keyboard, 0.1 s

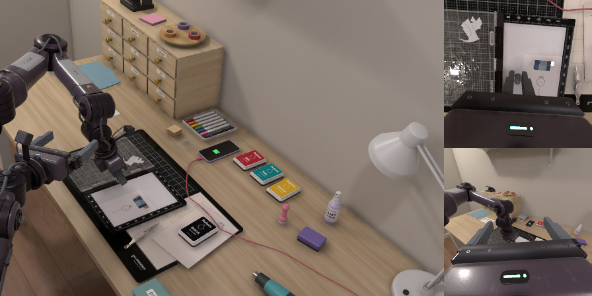R -278 714 943, 36 7 93, 93 -13 -35, 110. L -211 1032 1194, 28 94 17, 56 -1 -83, 15. Camera 1104, 6 60 80, 100 -9 0

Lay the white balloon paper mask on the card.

L> d7 f1 s16
